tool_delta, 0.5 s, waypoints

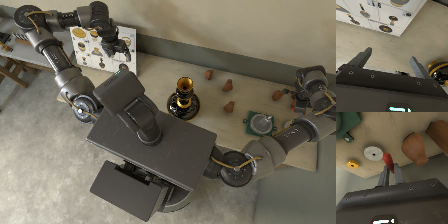R 652 1000 365, 38 90 -22, 50 0 87, 15. L -301 866 646, 0 100 0, 97 0 -26, 106. Base. Camera 1098, -5 93 35, 100 5 0

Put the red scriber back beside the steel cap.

R526501558501499503485 L500500500 B500500500
